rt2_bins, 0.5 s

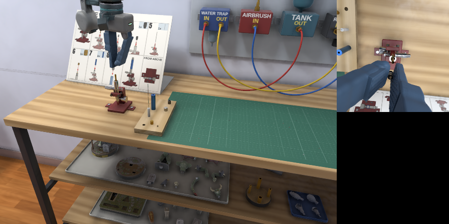R 642 41 162, 0 3 -100, -7 100 3, 7. Camera 72 -469 417, 76 42 -50, 49 -87 1

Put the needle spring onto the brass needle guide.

0 123 130 108 128 128 128 238
